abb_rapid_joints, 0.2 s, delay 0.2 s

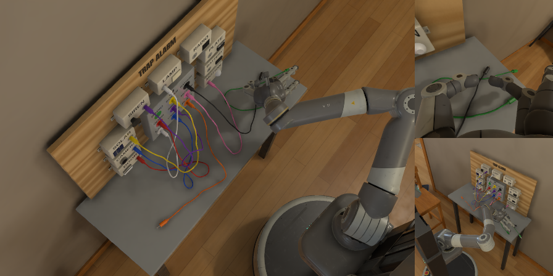R joints 71 64 92 126 89 -102 36, 649 -172 81, 64 -52 -57, -56 -82 12, 18, tips 0 -22 158, 30 124 157, 0 19 160, -30 125 157. Torso joints 496. Base. Camera 234 574 1490, 26 -28 -92, -70 -71 3
MoveAbsJ [70.8,64.3,92.4,126.0,88.5,-102.1,35.5], vmax, fine, tool0;
g_MoveTo 18.0;
Set_thumb [0.0,-22.0,157.8];
Set_index [30.3,124.2,157.3];
Set_middle [0.0,19.3,159.9];
Set_ring [-30.3,124.6,156.8];
Set_torso [496.1];
Set_base [0.0,0.0,0.0];

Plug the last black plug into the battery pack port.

MoveAbsJ [64.7,64.6,83.3,121.8,86.6,-106.2,44.8], vmax, fine, tool0;
g_MoveTo 18.1;
Set_thumb [0.0,-22.4,158.4];
Set_index [30.3,124.5,157.1];
Set_middle [0.0,19.2,159.9];
Set_ring [-30.3,125.2,156.7];
Set_base [0.1,0.0,0.0];
